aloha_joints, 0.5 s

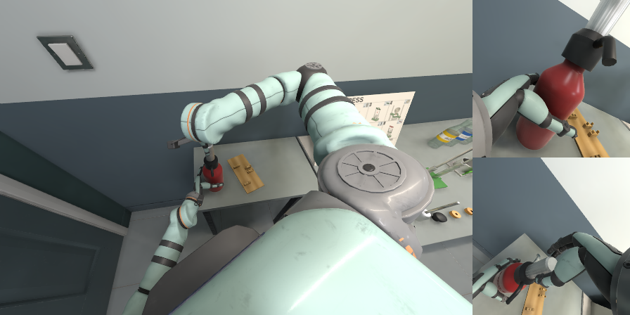R joints 72 59 -68 135 100 -133 161, 397 -172 274, -1 0 -100, 90 -44 -1, 45, tips 12 9 104, 17 66 105, 4 67 105. L joints 14 -2 -46 77 -150 10 -129, 384 -179 86, -2 -96 -28, -100 2 -1, 81, tips 17 10 103, 21 -102 95, 7 -98 100. Torso joints 327. Base. Head -36 52. Camera 78 -45 668, 46 -37 -81, -59 -81 3
[0.240, -0.028, -0.801, 1.348, -2.624, 0.176, -2.252, 1.00, 0.017, 0.010, 0.103, 0.021, -0.102, 0.095, 0.007, -0.098, 0.100, 1.265, 1.024, -1.189, 2.355, 1.750, -2.316, 2.816, 0.56, 0.012, 0.009, 0.104, 0.017, 0.066, 0.105, 0.004, 0.067, 0.105, 0.327, 0.000, 0.000, 0.000, -0.630, 0.900]

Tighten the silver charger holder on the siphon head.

[0.228, 0.071, -0.802, 1.453, -2.595, 0.209, -2.237, 1.00, 0.013, 0.025, 0.095, 0.018, -0.106, 0.093, 0.004, -0.104, 0.097, 1.136, 1.096, -0.997, 2.407, 1.604, -2.114, 2.333, 0.53, 0.013, 0.012, 0.104, 0.018, 0.066, 0.105, 0.004, 0.066, 0.105, 0.327, 0.000, 0.000, 0.000, -0.628, 0.900]
